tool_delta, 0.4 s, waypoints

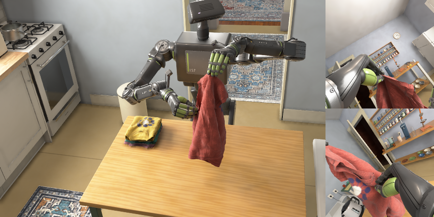R 57 968 1384, 92 27 -30, -29 -9 -95, 0, tips 15 36 124, 20 48 125, 5 47 125, -12 47 122, -28 49 109. L 125 779 1368, -47 58 -66, 32 81 49, 0, tips 12 -38 125, 20 -50 126, 2 -48 126, -12 -47 122, -27 -49 110. Base. Camera 1352, -5 56 82, 100 9 0

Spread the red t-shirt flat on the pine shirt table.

R500500500500501500554t500475501i501532501m499536502r498534500l500534500 L500500500500500500501t506469486i499518492m503509495l500499500 B500500500
